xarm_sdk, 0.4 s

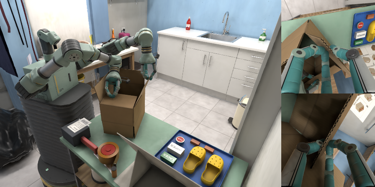R 507 -77 1017, 30 -78 -55, 5 -57 82, 1, tips 0 -10 147, 6 5 146, -3 6 145. L 658 103 1080, 16 -14 -98, 99 6 15, 7, tips 0 11 148, 11 -10 142, -1 -8 144. Base. Camera 956 -844 1544, -30 81 -50, 94 35 1
right.set_servo_cartesian([506.9, -77.1, 1017.4, 123.9, -7.6, 16.0])
right.set_gripper_position(4)
right.move_thumb(0.0, -10.3, 146.8)
right.move_index(5.5, 5.5, 145.9)
right.move_middle(-3.4, 6.0, 144.8)
left.set_servo_cartesian([658.3, 103.3, 1080.2, 171.1, 8.2, 92.3])
left.set_gripper_position(39)
left.move_thumb(0.0, 11.0, 147.9)
left.move_index(10.6, -9.6, 142.0)
left.move_middle(-0.6, -8.5, 143.8)
base.move(0.0, 0.0, 0.0)

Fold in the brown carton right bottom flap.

right.set_servo_cartesian([505.9, -78.6, 1008.4, 122.4, -6.9, 17.2])
right.set_gripper_position(244)
right.move_thumb(0.0, 20.5, 124.3)
right.move_index(-27.8, -16.2, 111.2)
right.move_middle(27.8, -16.1, 112.0)
left.set_servo_cartesian([663.5, 108.3, 1079.8, 170.0, 8.1, 92.4])
left.set_gripper_position(0)
left.move_thumb(0.0, -4.6, 139.4)
left.move_index(5.6, -2.5, 140.0)
left.move_middle(8.5, 5.6, 135.8)
